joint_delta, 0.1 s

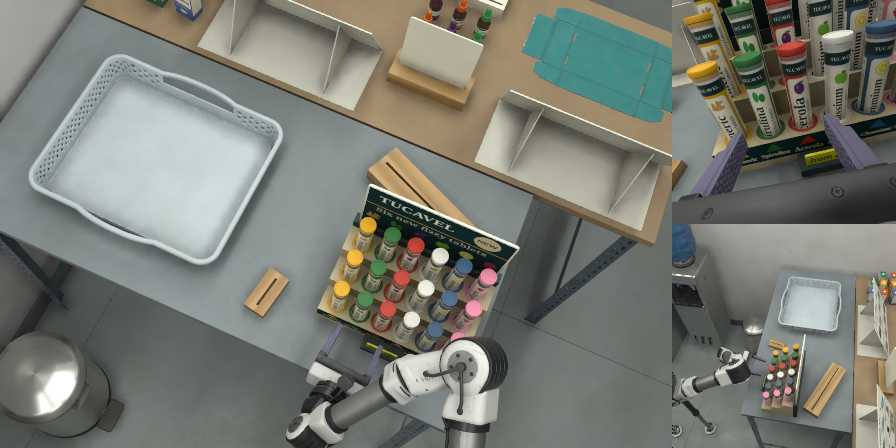R joints -1 114 -124 133 -133 115 149, 645 211 961, 93 -27 -26, -27 -96 3, 81. Torso joints 646. Base. Camera 268 290 2494, 37 1 -93, 20 -98 7

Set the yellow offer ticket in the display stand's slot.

R477519445521456503542500 B500500500
